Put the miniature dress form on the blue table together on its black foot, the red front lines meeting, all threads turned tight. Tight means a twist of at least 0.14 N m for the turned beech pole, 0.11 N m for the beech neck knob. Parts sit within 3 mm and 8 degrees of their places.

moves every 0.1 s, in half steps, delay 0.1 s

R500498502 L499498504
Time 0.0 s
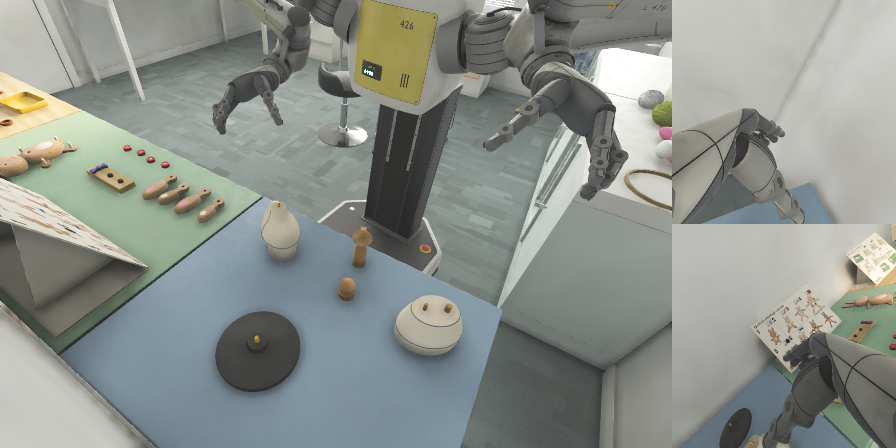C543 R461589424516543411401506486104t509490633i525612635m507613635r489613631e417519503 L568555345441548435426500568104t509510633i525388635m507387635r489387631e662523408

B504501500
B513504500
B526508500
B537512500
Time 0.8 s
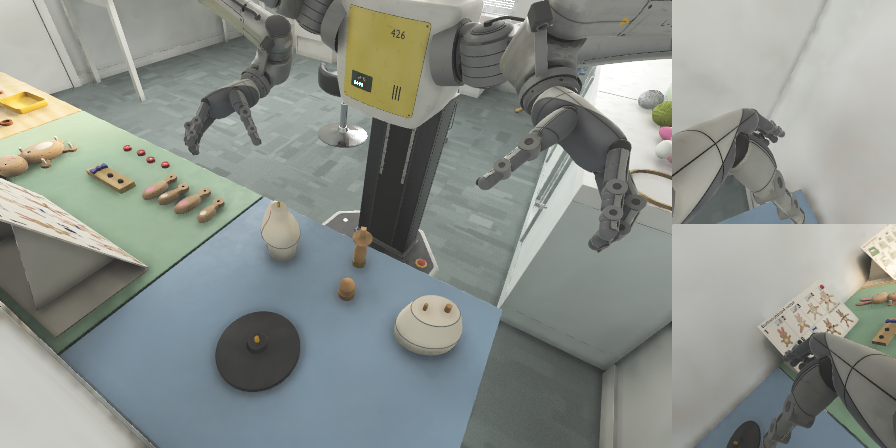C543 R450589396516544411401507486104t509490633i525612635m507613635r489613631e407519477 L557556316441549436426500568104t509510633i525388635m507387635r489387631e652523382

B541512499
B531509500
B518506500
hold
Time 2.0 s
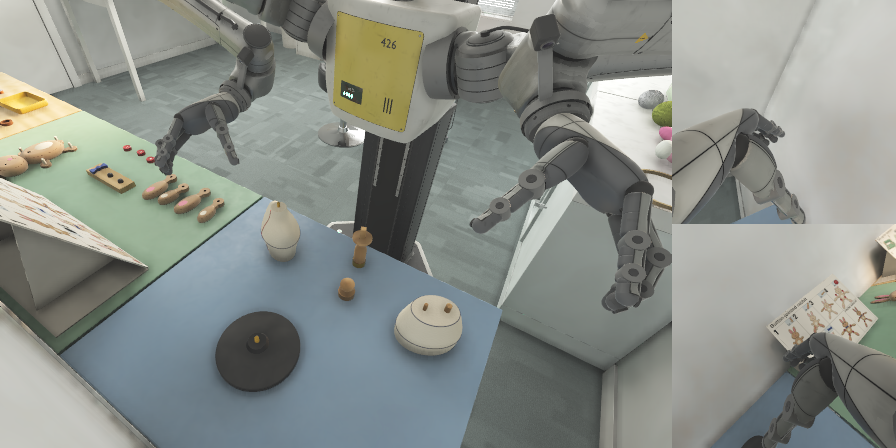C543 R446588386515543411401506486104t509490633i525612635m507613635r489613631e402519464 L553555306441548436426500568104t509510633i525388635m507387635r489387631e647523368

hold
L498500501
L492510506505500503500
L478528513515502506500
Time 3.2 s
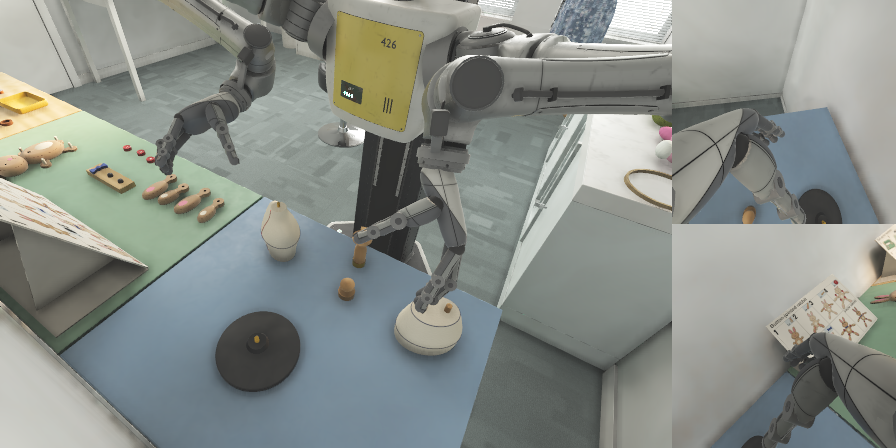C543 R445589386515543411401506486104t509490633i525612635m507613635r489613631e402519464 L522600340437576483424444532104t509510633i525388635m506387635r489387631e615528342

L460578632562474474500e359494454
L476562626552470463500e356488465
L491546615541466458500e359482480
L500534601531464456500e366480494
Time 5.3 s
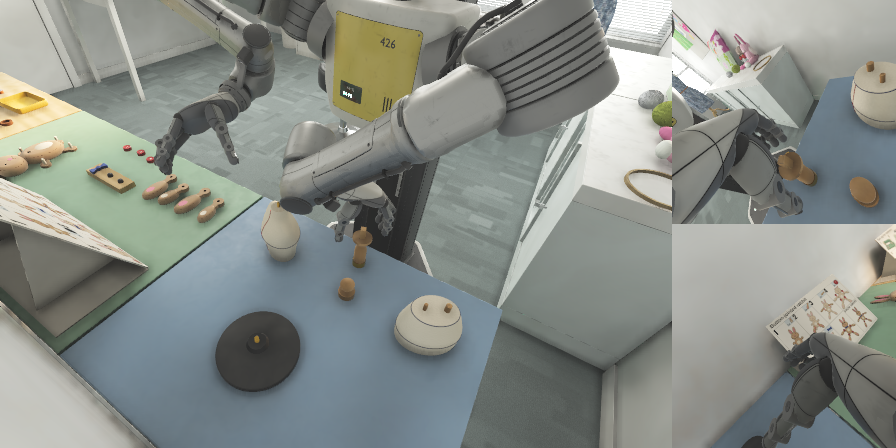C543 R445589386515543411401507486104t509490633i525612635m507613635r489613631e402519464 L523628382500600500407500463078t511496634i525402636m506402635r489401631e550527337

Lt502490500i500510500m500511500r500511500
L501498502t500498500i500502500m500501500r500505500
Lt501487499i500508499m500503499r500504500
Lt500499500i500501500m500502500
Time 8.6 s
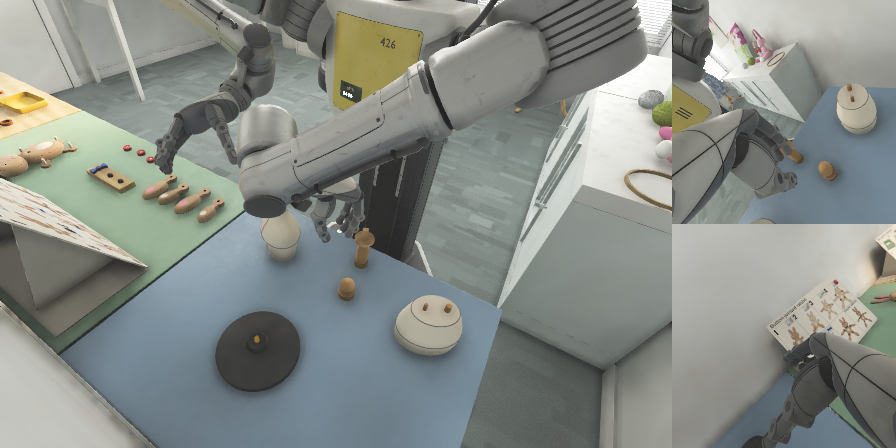C543 R445589386515543411401507486104t509490633i525612635m507613635r489613631e402519464 L509612367501600500414500449026t515471634i525429636m506429635r489428631e554520338

L501498502
L511502513500502500500
L531512532500508500500
L553522554498516500500
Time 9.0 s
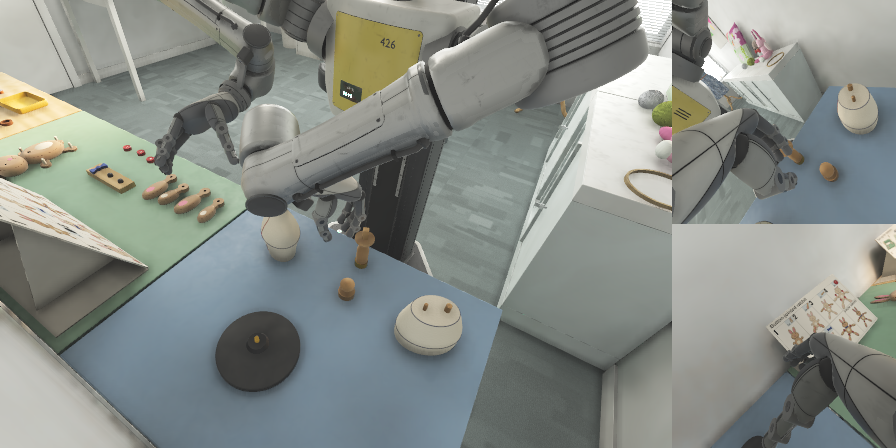C543 R445589386515543411401507486104t509490633i525612635m507613635r489613631e402519464 L512613370501600500413500452026t515471634i525429636m506429635r489428631e554520338

L566522567500520500500e502498500
L565516565502518500500e502496500
L545508544502512500500e502498499
L520502519
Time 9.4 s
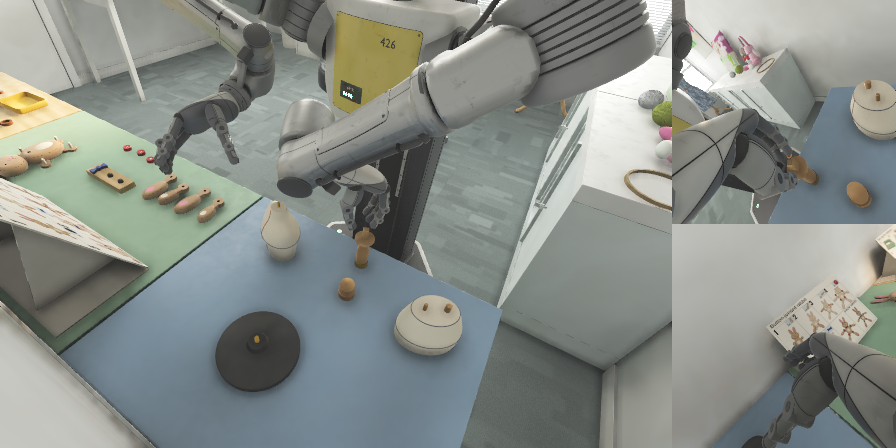C543 R445588386515543411401507486104t509490633i525612635m507613635r489613631e402519464 L524617382500600499407499463026t515471634i525429636m506429635r489428631e555519338

hold
L502498500
hold
hold
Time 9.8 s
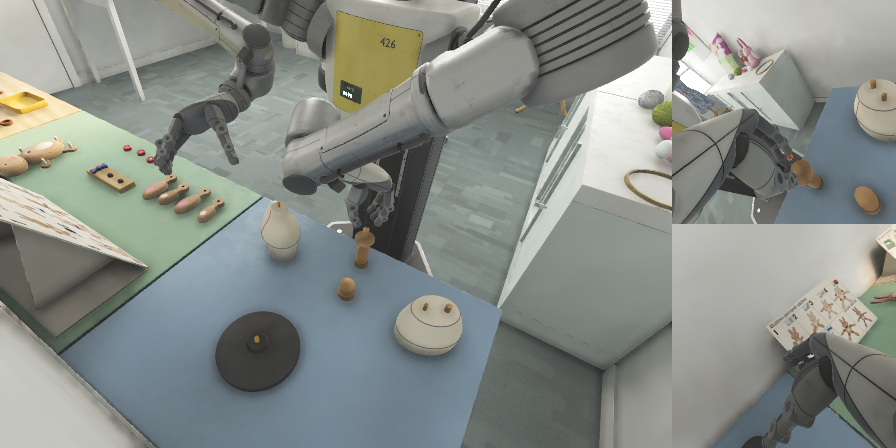C543 R445589386515543411401507486104t509490633i525612635m507613635r489613631e402519464 L524617382500600500407500463026t515471634i525429636m506429635r489428631e555519338

hold
L500520500t500503500i500497500m500497500r500497500
L500542500t499506500i500493500m500493500r500494500
L500552500t499509500i500490500m500490500r500491500
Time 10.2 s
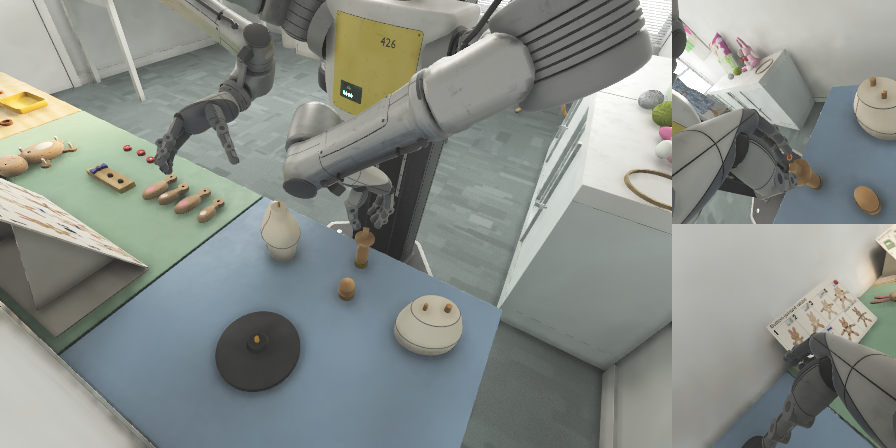C543 R445589386515543411401507486104t509490633i525612635m507613635r489613631e402519464 L524623382500600500407500463034t514474634i525424636m506424635r489423631e553522338

L502546500t498511500i500489500m500489500r500489500
L501526502t498509500i500491500m500491500r500491500
L501508502
hold
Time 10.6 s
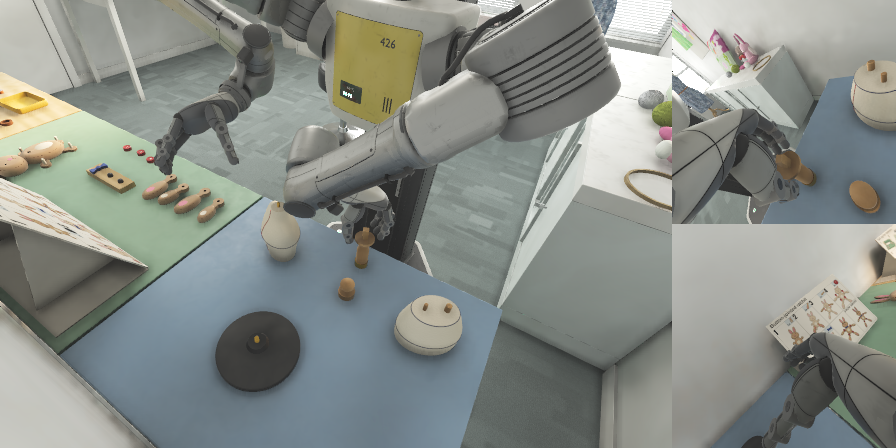C543 R445589386515543411401507486104t509490633i525612635m507613635r489613631e402519464 L524629382500600500407500463054t513484634i525414636m506414636r489414631e551527337

hold
L500500500t501496500i500502500m500502500r500502500
L498502500t501492500i500506500m500506500r500505500
Lt502490500i500509500m500509500r500509500
Lt502489500i500511500m500511500r500511500
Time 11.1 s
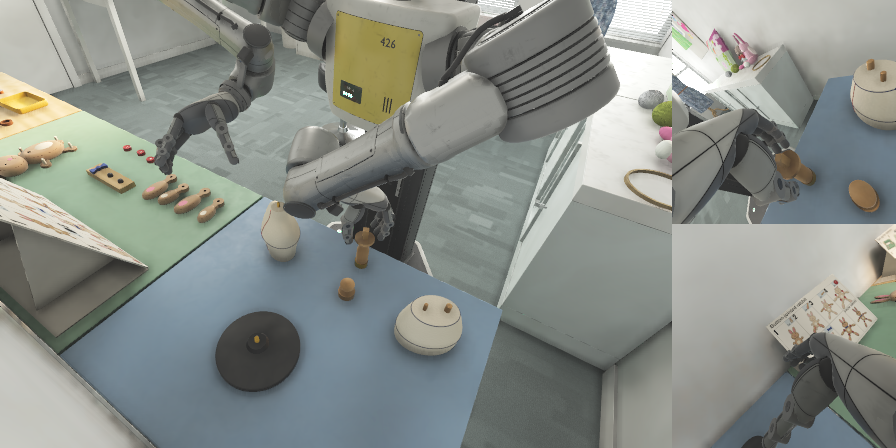C543 R445589386515543411401507486104t509490633i525612635m507613635r489613631e402519464 L524629382500600500407500463046t514480634i525417636m506417636r489416631e551527337

Lt501497500i500506500m500506500r500505500
Lt500501500m500501500r500505500
Lt500494499i500504499m500501499r500504500
Lt501486497i499507498m500502499
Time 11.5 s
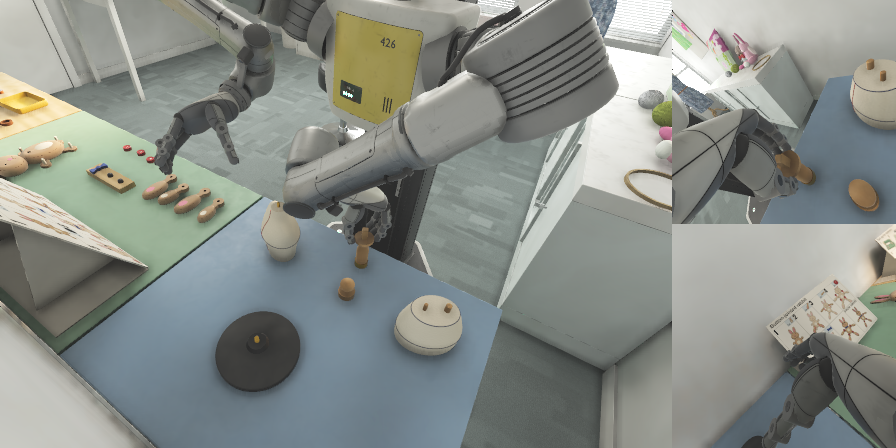C543 R445589386515543411401507486104t509490633i525612635m507613635r489613631e402519464 L524629382500600500407500463038t514477634i525423636m506423636r489425631e551527337

L500496500t502481495i499509497m500504498
L500478500t501483496
L497458497500498500500t501483496i499512497m500507498r500502500
L480444479500494500500t501484496
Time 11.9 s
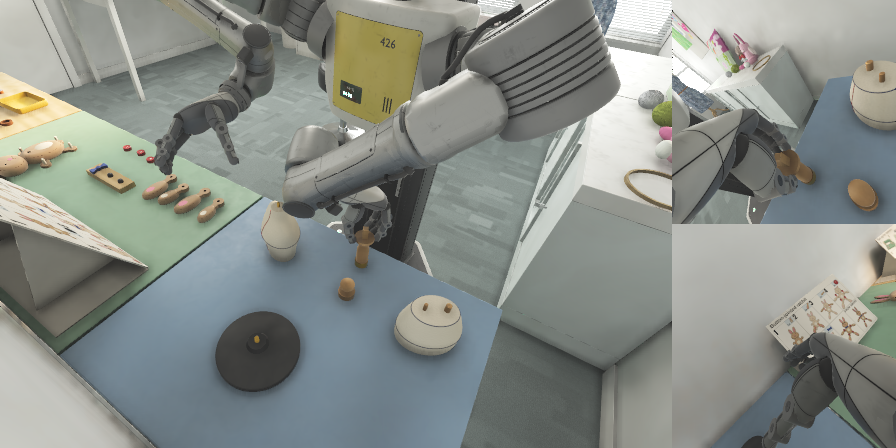C543 R445589386515543411401507486104t509490633i525612635m507613635r489613631e402519464 L524626381500600500407500463035t515474634i525422635m506422635r489428631e552524337

L461440456500488500500t501484496e519468507
L442446434500482500500t501484496e509478506
L427454421500478500500t501484496e495492505
L420462413500474500500t501483496e481504504
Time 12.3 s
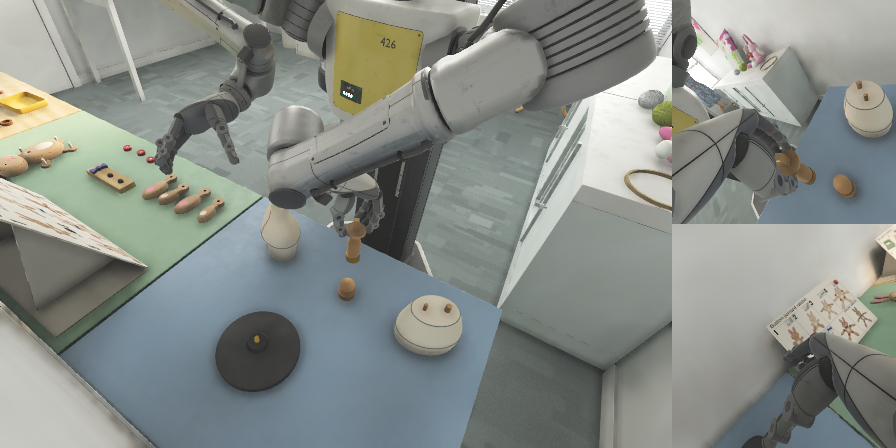C543 R445589386515543411401507486104t509490633i525612635m507613635r489613631e402519464 L512613368501600501413501451035t515474634i525423635m506423635r489430631e555519338

L418470412498472501500t501483496e468514503
L419478410498472501500t501483496e460522503
L417484410498472501500t501483496e448532504
L415490409498472501500t501483496e437542507
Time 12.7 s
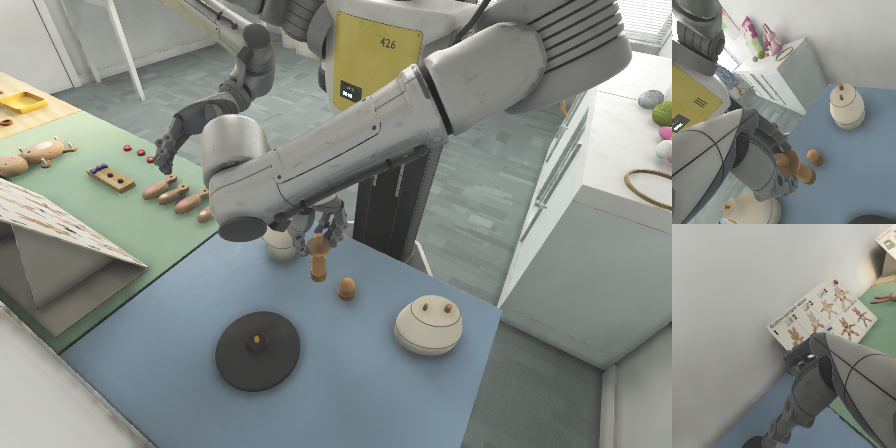C543 R445589386515543411401507486104t509490633i525612635m507613635r489613631e402519464 L496608351501600501423501436035t515474634i525423635m506423635r489430631e547523339

L417498410498474501500t501483496e427554511
L427512421498480501500t501483496e424564515
L440526434496484501500t501483496
L462538460496490501500t501483496
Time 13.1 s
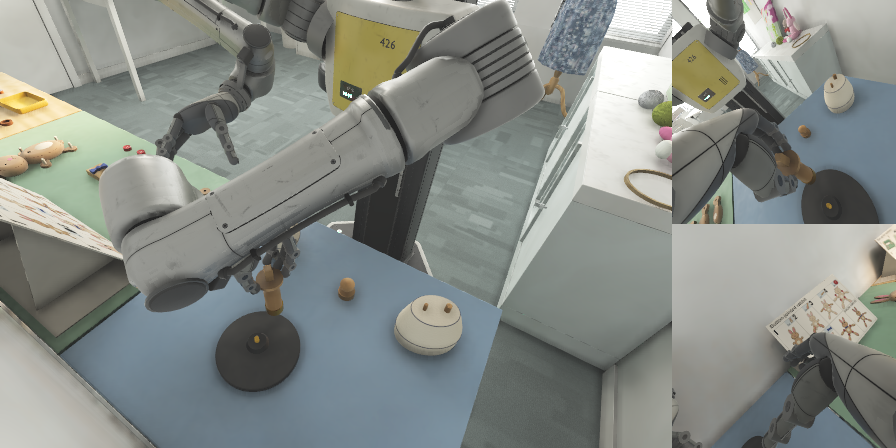C543 R445589386515543411401507486104t509490633i525612635m507613635r489613631e402519464 L479609333501600502435502424035t515474634i525423635m506423635r489430631e533536342

L483542484t501483496
L497528497t501483496
Lt501483496
Lt501483496
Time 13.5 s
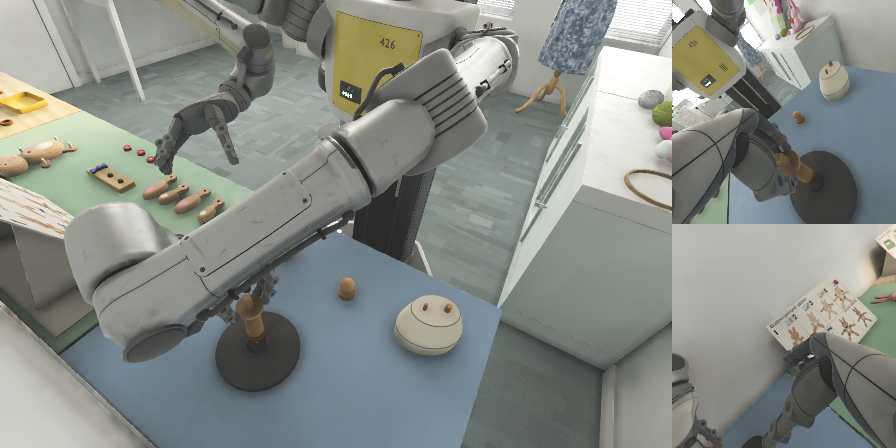C543 R445589386515543411401507486104t509490633i525612635m507613635r489613631e402519464 L475616329501600501438501422035t515474634i525423635m506423635r489430631e529542343

Lt501483496
L502500500498500501500t501483496
L503504503497500503500t501483496
L505508503497500505500t501483496
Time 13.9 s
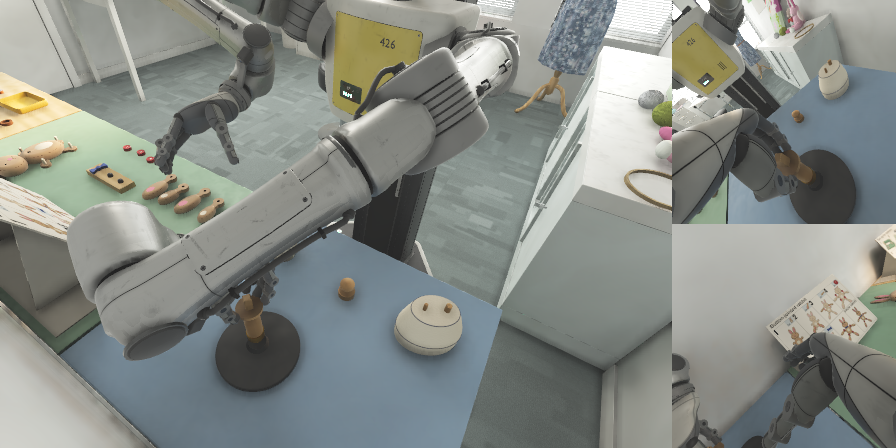C543 R445589386515543411401507486104t509490633i525612635m507613635r489613631e402519464 L475617329499600499438499422035t515474634i525423635m506423635r489430631e530541342

L503508503t501483496
L502506500t501483496
L501502502t501483496
Lt501483496
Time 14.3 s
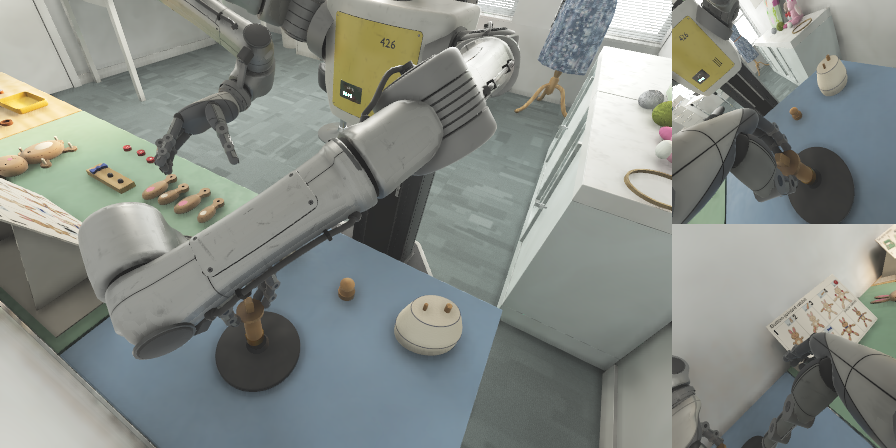C543 R445589386515543411401507486104t509490633i525612635m507613635r489613631e402519464 L475618329498600499438498422035t515474634i525423635m506423635r489430631e531541342

Lt501483496
Lt501483496
Lt501483496
Lt501483496
Lt501483496
L503498503t501483496
Lt501483496
Lt501483496
Lt501483496
Lt501483496
Lt501483496
L503500503t501483496
L503502503t501483496
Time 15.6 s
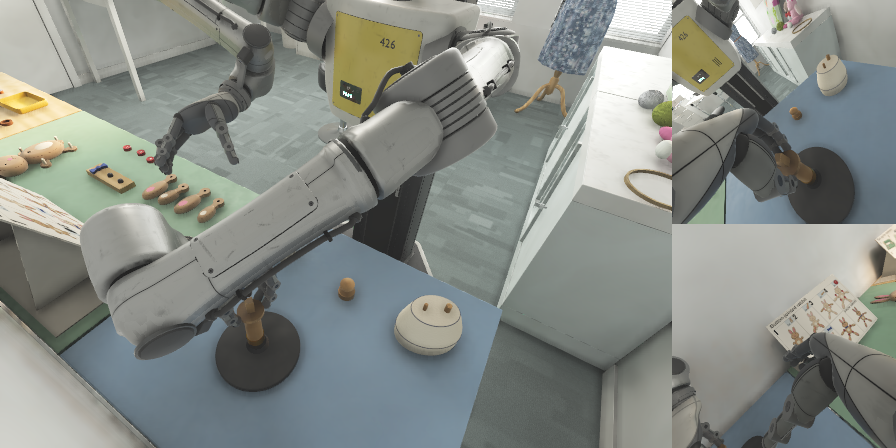C543 R445589386515543411401507486104t509490633i525612635m507613635r489613631e402519464 L475618329498600499438498422035t515474634i525423635m506423635r489430631e531541342

L503504503t501483496
L503504503t501483496
L501504502t501483496
L501504502t501483496
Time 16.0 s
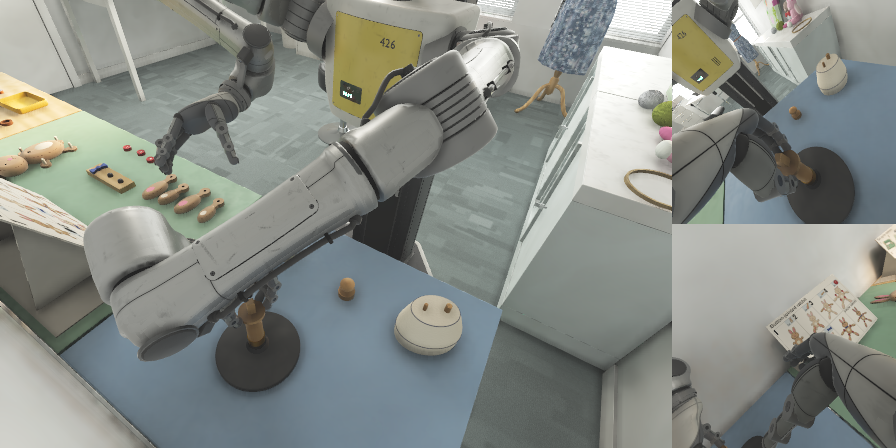C543 R445589386515543411401507486104t509490633i525612635m507613635r489613631e402519464 L475620329498600499438498422035t515474634i525423635m506423635r489430631e531542341

L501506502t501483496
L503504503t501483496
L503502503t501482496i499511498
Lt501482496m500505499
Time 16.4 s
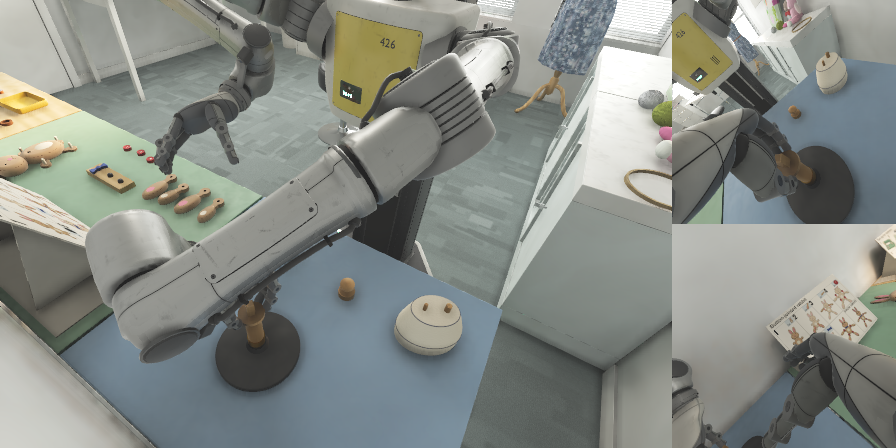C543 R445589386515543411401507486104t509490633i525612635m507613635r489613631e402519464 L475620329498600499438497422035t514475634i525424635m506424635r489430631e531542341

Lt501482496
Lt501482496
L503502503500512500500t501482496
L503502503500532500500t501482496
L501502502500560500500t501482496
L501502502500590500500t501482496
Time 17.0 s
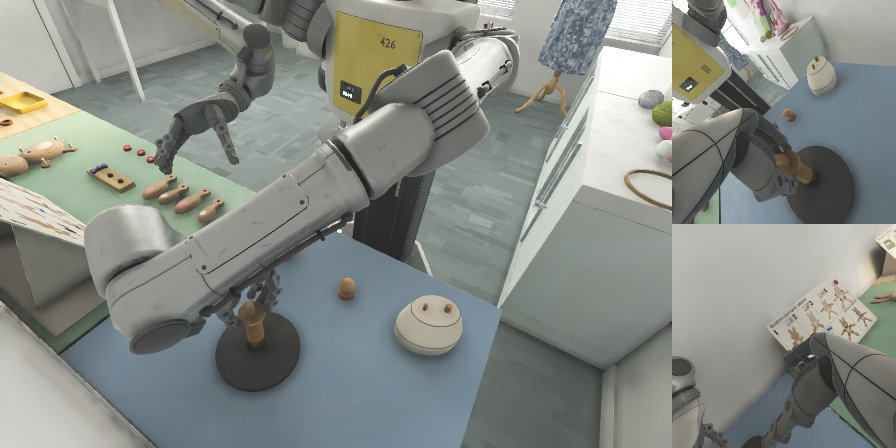C543 R445589386515543411401507486104t509490633i525612635m507613635r489613631e402519464 L475621329497600499421497439035t514475634i525424635m506424635r489430631e528541343

L503502503500606500500t501482496e466460529
L501502502500612500500t501482496
L502502500498612500500t501482496
L502502500498612500500t502482496
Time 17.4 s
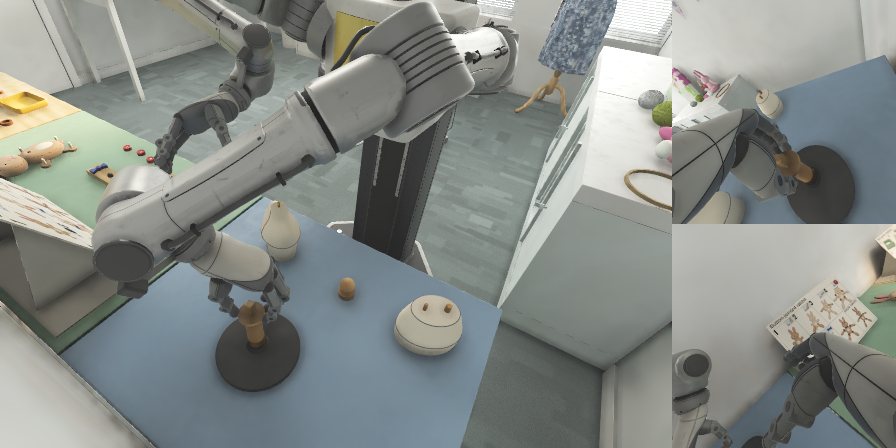C543 R445589386515543411401507486104t509490633i525612635m507613635r489613631e402519464 L475621329497600502401497515035t514475634i525424635m506424635r489430631e525530348

L502502500500612500500t501482496
L502502500500612500500t502482496
L502502500500612500500t502482496e535452498
L502502500500612500500t502482496
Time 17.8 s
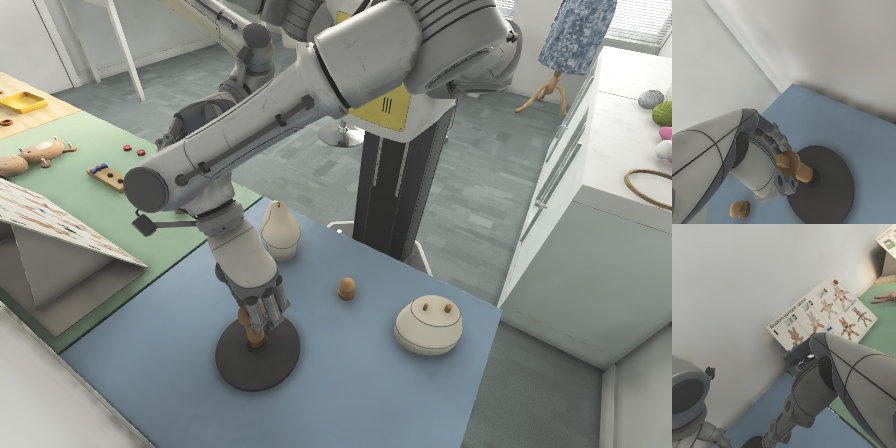C543 R445589386515543411401507486104t509490633i525612635m507613635r489613631e402519464 L475621329500600503444497583035t514475634i525424635m506424635r489430631e531518348

L502502500500610500500t502482496
L502502500500610502500t502482496
L502502500501612502500t502482496e578482476
L501502502502612500500t502482496
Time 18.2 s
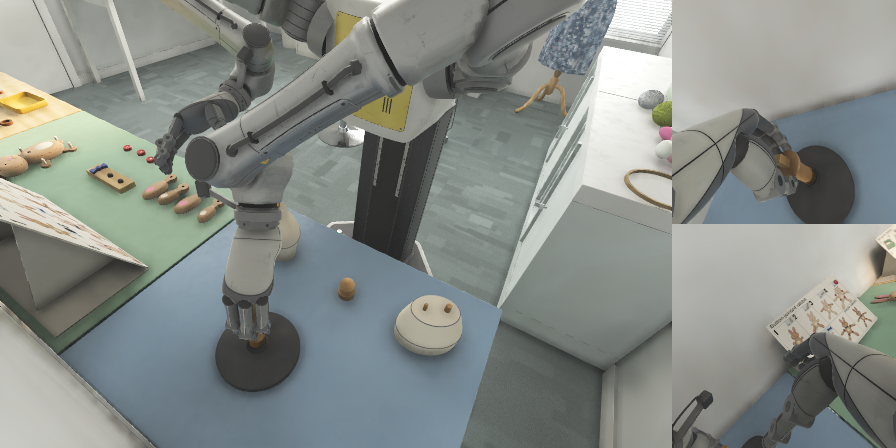C543 R445588386516543411401507486104t509490633i525612635m507613635r489613631e402519464 L476621329503600503534497594035t514475634i525424635m506424635r489430631e546512345

L501502502501604502500t502482496
L501502502501590502500t502482496
L503502503502582500500t502482496e549514483
L501502502501556502500t502481496i498510498
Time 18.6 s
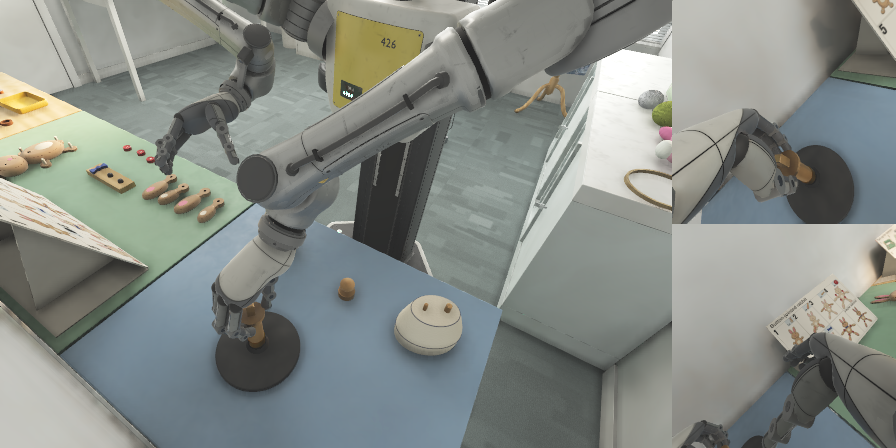C543 R445589386515543411401507486104t509490633i525612635m507613635r489613631e402519464 L476621329504600501581496558035t514475634i525424636m506424635r489430631e560512340

Lt502482496
L501502502501504502500t502482496
Lt502482496
L501498502500500500500t502482496
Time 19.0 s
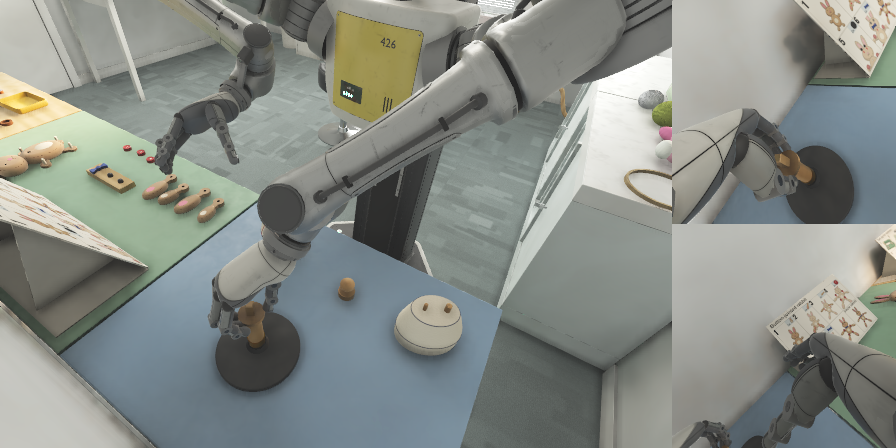C543 R445589386515543411401507486104t509490633i525612635m507613635r489613631e402519464 L476621329503600501587497550035t514474634i525423636m506424635r489430631e562513339

Lt502482496
Lt502482495
Lt501482495
Lt501482495
L500500502500498500500t501491498i500506499m500503499
L500502502500494500500t500500501i500501500m500501500e497512495
L501502502500478498500t500501500i500499500m500499500r500499500e496518493
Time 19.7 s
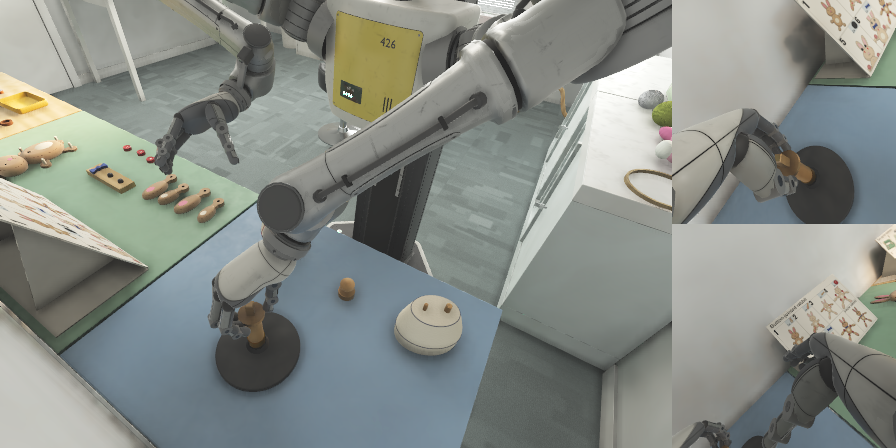C543 R445588386515543411401507486104t509490633i525612635m507613635r489613631e402519464 L476621329503600501586497551036t514476634i525423636m506424635r489430631e562514339

L501502502500454498500
L501502502503428497500i500499500m500499500r500498500
L500502502508404494500t500501500i500499500m500498500r500498500
L500502500512390493500t499505500i499495500m500495500r500494500
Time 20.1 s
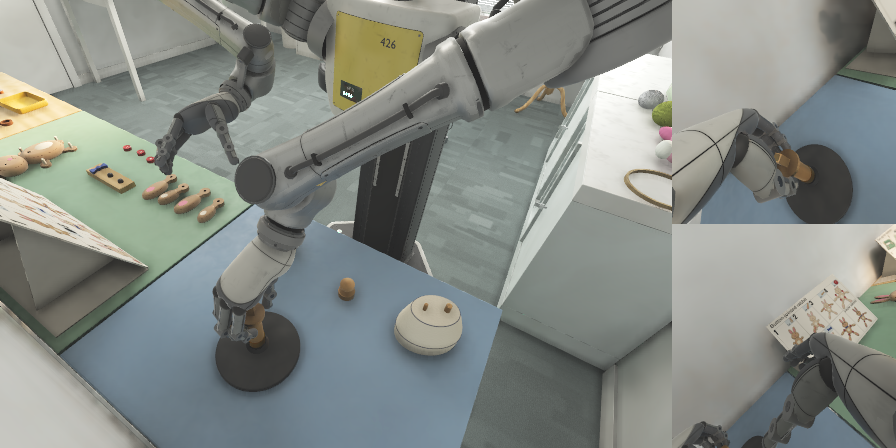C543 R445589386515543411401507486104t509490633i525612635m507613635r489613631e402519464 L476621329503600506550493586039t514477634i525421636m506422636r489428631e555515340

L502504500516388494500t499507500i500494500m500494500r500490500e427518513
L501504502519388498500t499505500i500496500m500496500r500489500
L503504503518386502500t500501500m500499500r500493500
L504504501517386504500
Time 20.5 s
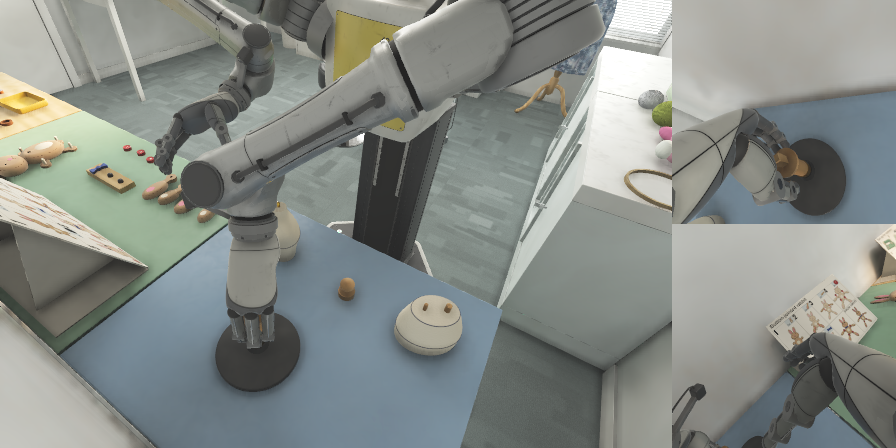C543 R445589386515543411401507486104t509490633i525612635m507613635r489613631e402519464 L476623329493598519469479593050t513483634i525416636m506416636r489417631e544519342

L503506503519386509500i500501500e481536495
L503504503514386512500
L501502502506388508500
L501500504501388504500
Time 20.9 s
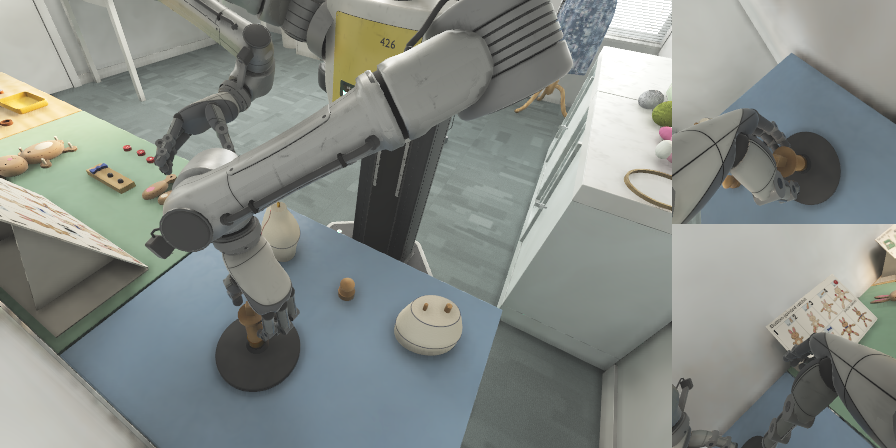C543 R445589386515543411401507486104t509490633i525612635m507613635r489613631e402519464 L475624329471595513413468537049t513482634i525417636m506417636r489416631e541525341

L501500504500388502500e486524499
L501498502500388500500
L501498502502388500500
L501498504502388500500e499520494
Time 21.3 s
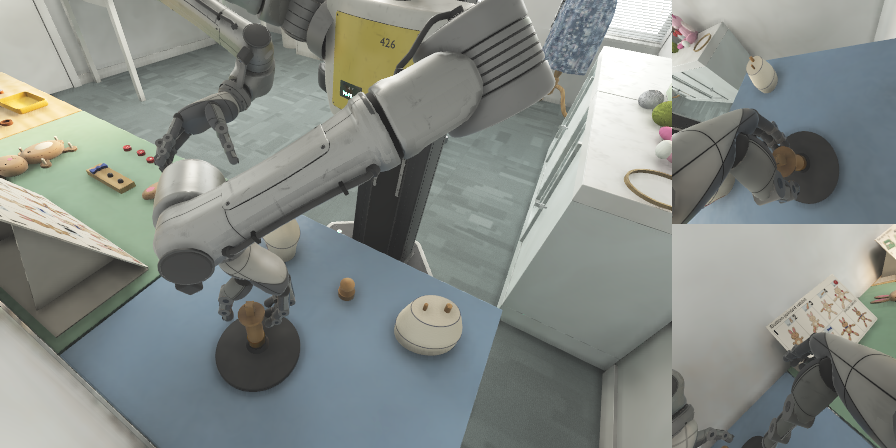C543 R445589386515543411401507486104t509490633i525612635m507613635r489613631e402519464 L475624329471595486414468459049t513482634i525417636m506417636r489416631e540530340

L500498502500386500500
L500498502500388500500
L500498502500388502500
L500498500500388502500
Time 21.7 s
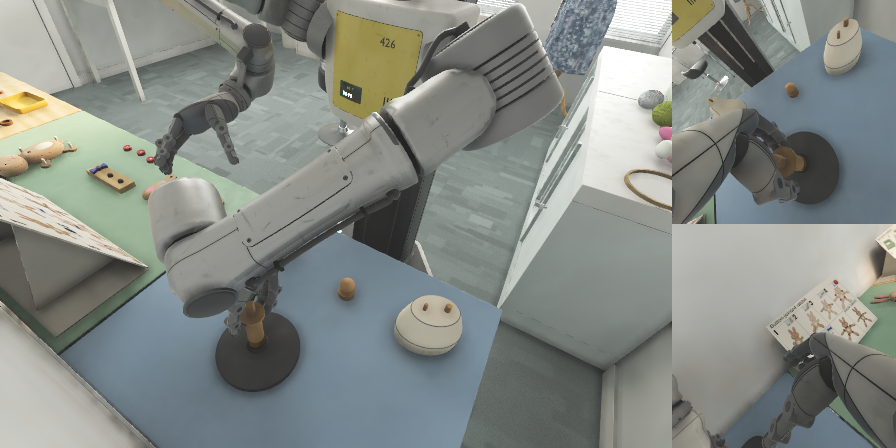C543 R445589386515543411401507486104t509490633i525612635m507613635r489613631e402519464 L475624329492595469474468409049t513482634i525417636m506417636r489416631e543531338

L500498500500388502500e526490494
L500498500500388502500
L500498500500388502500
L500496500500412502500e529494492
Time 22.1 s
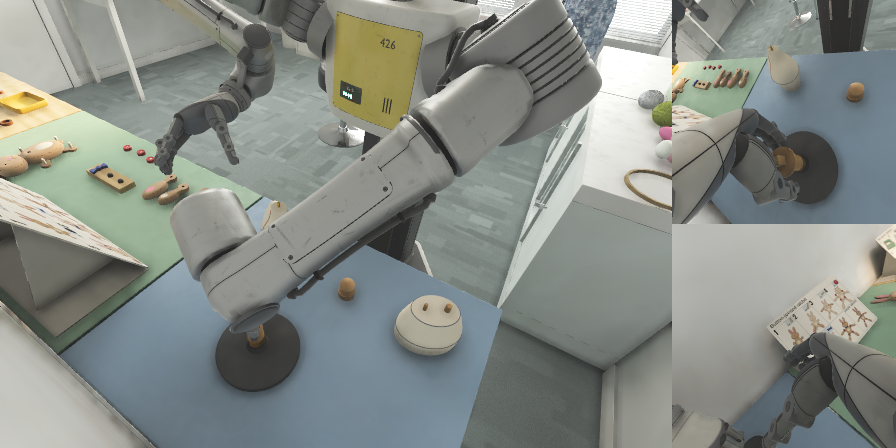C543 R445589386515543411401507486104t509490633i525612635m507613635r489613631e402519464 L476624328519594473551467420049t513482634i525417636m506417636r489416631e549527337

L502498500500458502500
L502498500
L501498502500500502500
L500498502
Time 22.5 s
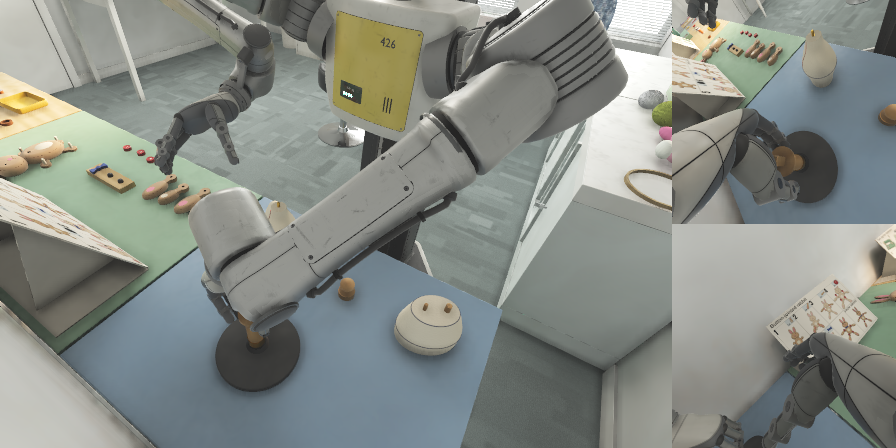C543 R445589386515543411401507486104t509490633i525612635m507613635r489613631e402519464 L476624329523595477565467431049t513482634i525417636m506417636r489416631e552526337

hold
Lt501496500i500505500m500504500r500504500
L500494500500502502500t501493500i500508500m500508500r500507500
L500494500500504502500t502490500i500511500m500510500r500510500
L501496502500504502500t502489500i500511499m500511499r500511500
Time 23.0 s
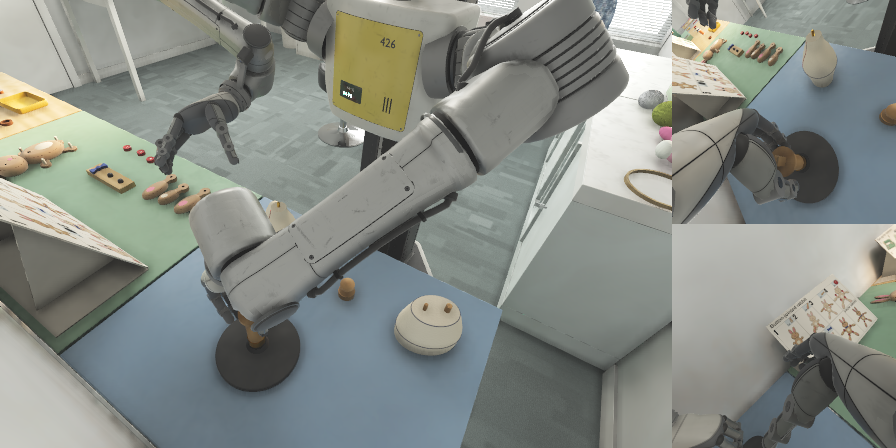C543 R445589386515543411401507486104t509490633i525612635m507613635r489613631e402519464 L476623328522595476565468431038t514477634i525423636m506422636r489421631e552526337

L501498502500508500500t502490500i500507499m500506499
L501496502500512500500t500502500i500502500m500505500r500505500
L501498502500536500500t500495498i499505498m500501499r500505500
L503498503500578500500t501488497i499509498m500503499
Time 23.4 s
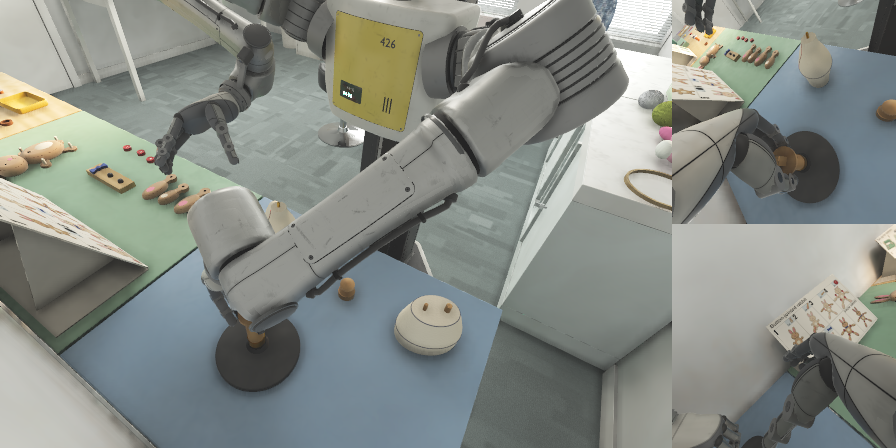C543 R445589386515543411401507486104t509490633i525612635m507613635r489613631e402519464 L476623328519595475558468425030t515474635i525427636m506428636r489431631e552528336

L504498501500606500500t501484496i499510497m500503498
L504498501498614500500t501484496i499511497
L504498501498614500500t501484496i498512497m500505499
L503498503498616500500t501485496m500505498e458506512
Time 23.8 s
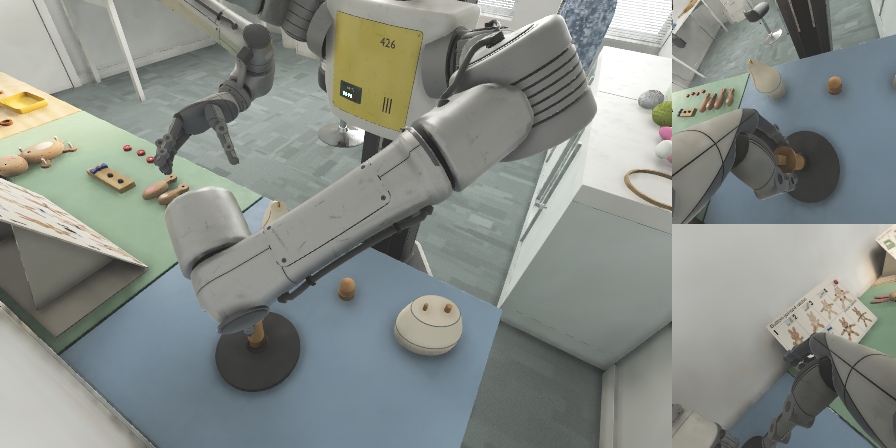C543 R445589386515543411401507486104t509490633i525612635m507613635r489613631e402519464 L475623328495595468490468406027t515471634i525428636m506428635r489434631e546533337

L502498500498616500500t501484496
L502498500498614500500t501484496
L502498500496614499500t501484496
L502498499496616499500t501484496
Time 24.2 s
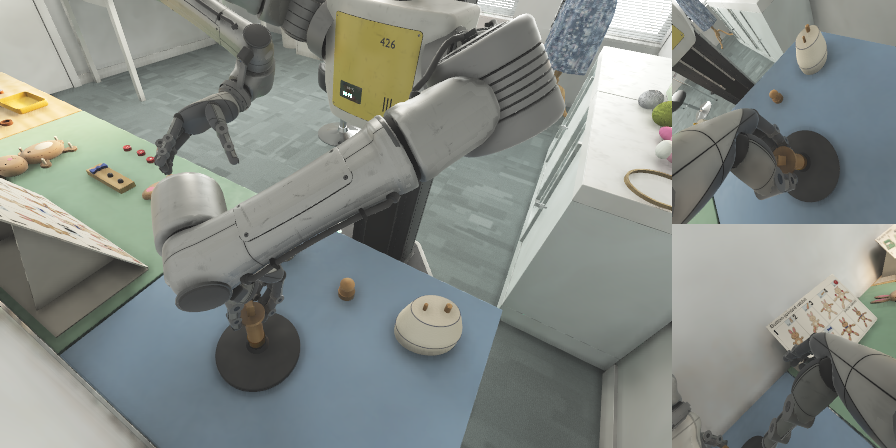C543 R445589386515543411401507486104t509490633i525612635m507613635r489613631e402519464 L475623329472594483422467446027t515472634i525428636m506429635r489434631e542532339

L500498498498616500500t501484496e489480510
L500498498498616500500t501484496i499511497
L500498500498614501500t501484496
L500498500498614501500t501484496
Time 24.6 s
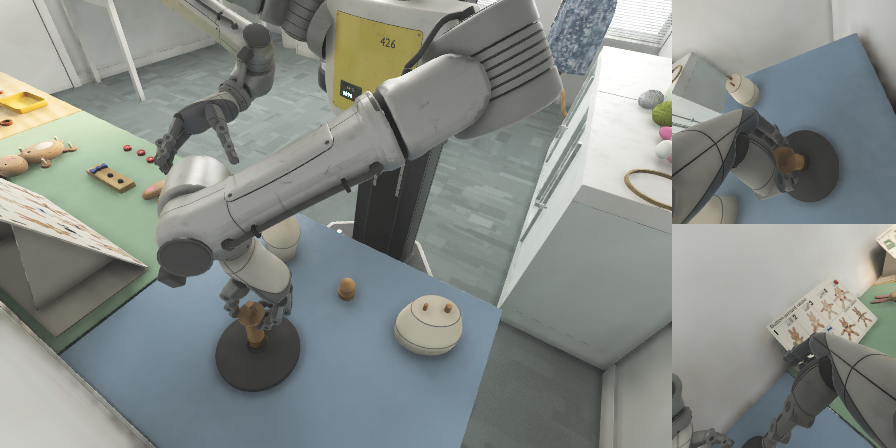C543 R445589386515543411401507486104t509490633i525612635m507613635r489613631e402519464 L475623329469594510409467525027t515471634i525428636m506429635r489434631e542527339

L500498500498614501500t501484496
L498498500498614501500t501484496
L498498500500614502500t501484496e533496491
L498498500500614502500t500484496
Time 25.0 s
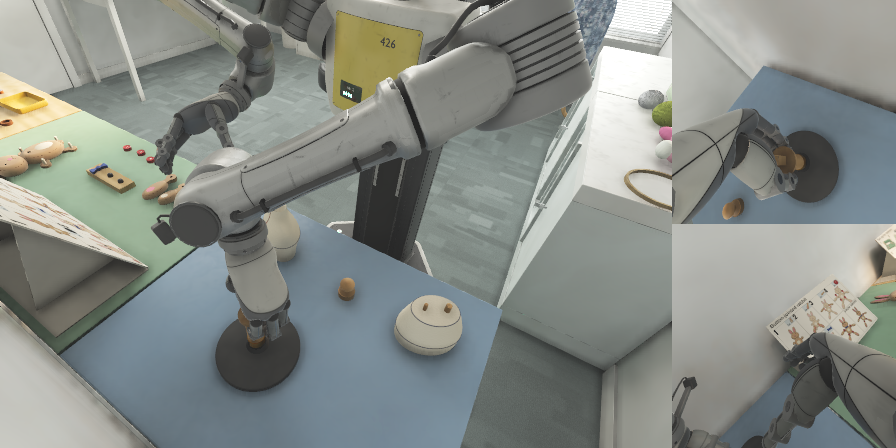C543 R445589386515543411401507486104t509490633i525612635m507613635r489613631e402519464 L475623330486594530460467586027t515471634i525429636m506428635r489434631e549525338

L498498501500614502500t500484496
L500498502500614502500t500484495
L500498502500614502500t500484495m501504499
L499498504500614502500t500484495e539536483
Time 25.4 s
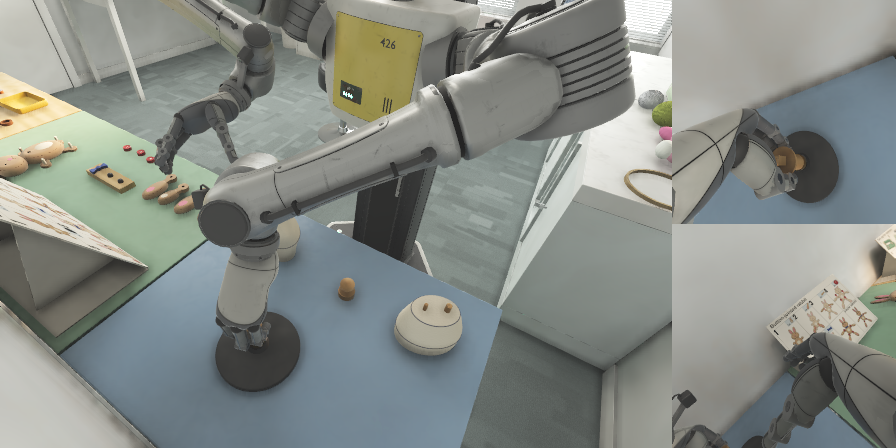C543 R445589386515543411401507486104t509490633i525612635m507613635r489613631e402519464 L476623330513595530539468586027t515472634i525429636m506429635r489434631e559529334

L500498502501590502500t500484496
L500498502501544502500t500484496
Lt500483496
Lt500483496
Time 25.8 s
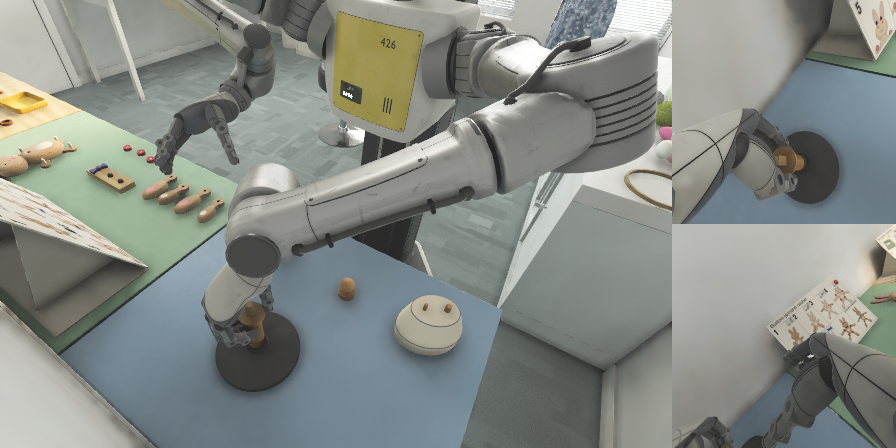C543 R445589386515543411401507486104t509490633i525612635m507613635r489613631e402519464 L476624329525595519577468555027t515472634i525429636m507429635r489434631e563533333

Lt500483496
L500498502500496498500t500492498i499505499m500502500
L501498502500492498500t500501500i500501500m500501500
L501498502500476500500i500499500m500499500r500499500
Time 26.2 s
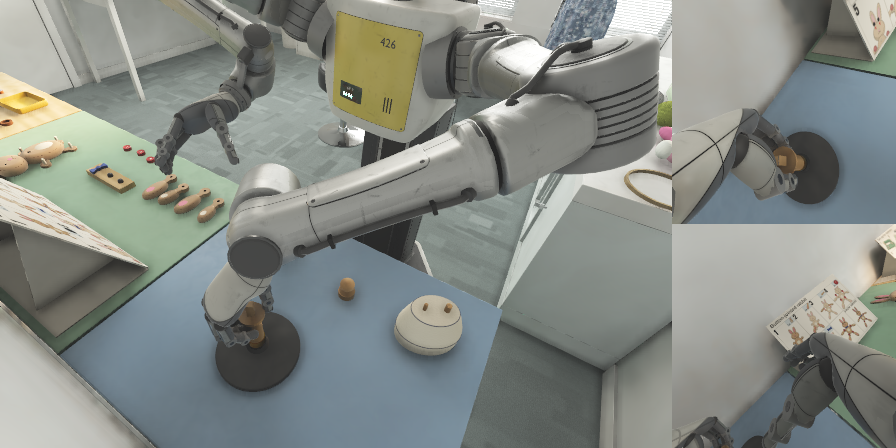C543 R445589386515543411401507486104t509490633i525612635m507613635r489613631e402519464 L476623329525595519576468556028t515473634i525429636m507429635r489434631e563532333

L501498502500454500500
L501498502500430498500t500500499i500499500m500498500r500498500e469476511
L502496500500406498500t500501500i500499500r500498500
L504498501500392498500t499505500i500494500m500495500r500494500
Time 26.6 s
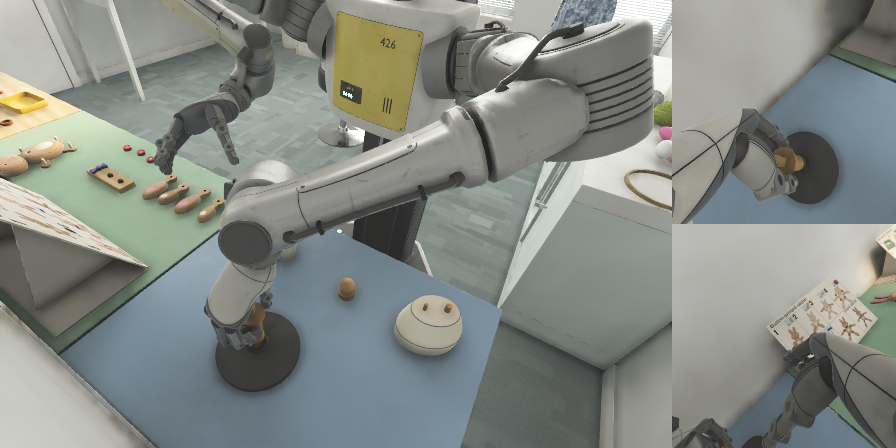C543 R445589386515543411401507486104t509490633i525612635m507613635r489613631e402519464 L476623330513595530539467586032t514475634i526427636m507426635r489433632e558528335

L504498501500390498500t499507500i499491500m500493500r500489500e451484517
L504498501500390498500t499504500i499493500r500489500
L503498503499388498500r500491500
L503498503499388498500t500499500
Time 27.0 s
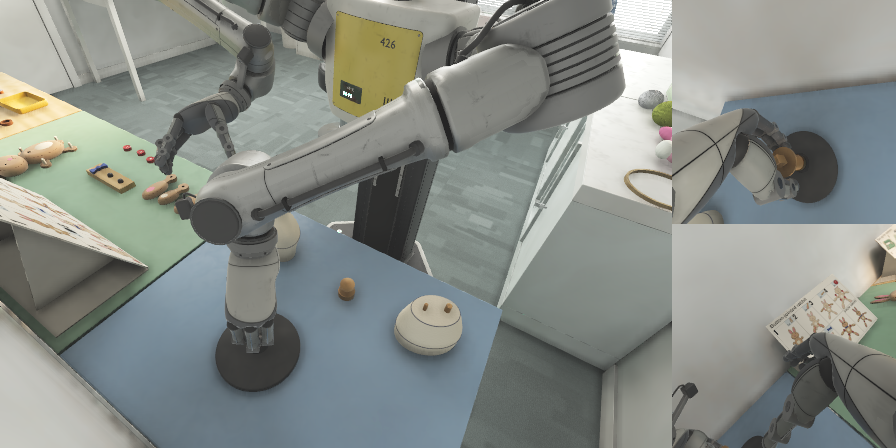C543 R445589386515543411401507486104t509490633i525612635m507613635r489613631e402519464 L475623330489594532472466590045t514480634i525419636m507420635r489422632e549525338

L503500503500390498500e458512511
L503500503502390499500
L503498505500390498500
L503500505500390498500
